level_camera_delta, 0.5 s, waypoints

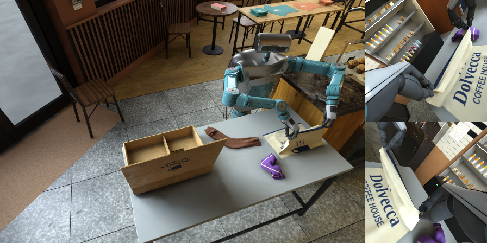R 637 1011 882, 5 100 -5, 69 -7 -72, 0, tips 13 37 125, 23 49 125, 5 53 126. L 887 1010 967, -1 100 -7, 10 7 99, 0, tips 14 -39 125, 24 -48 125, 5 -50 126. Base. Camera 1162, -1 70 71, 100 2 0

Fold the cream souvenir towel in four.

R486514539505500505500t504526490i496487494m499491496 L487515540507500499501t503477491i496514494m500507496 B500500500
